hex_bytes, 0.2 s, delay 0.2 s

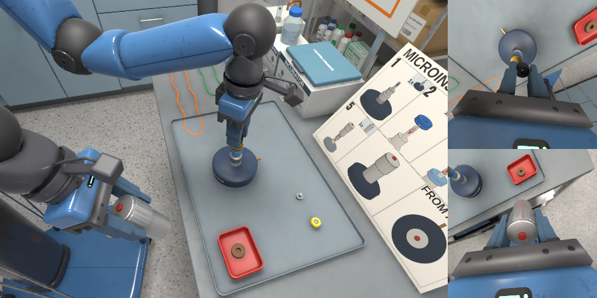R -120 396 174, 51 86 2, 3 0 -100, 46. L 44 419 365, 0 100 0, -46 0 -89, 24. Camera 564, 3 79 62, 100 -4 0

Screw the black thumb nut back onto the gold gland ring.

8008008008008008009D47F97FB814800800800FC8
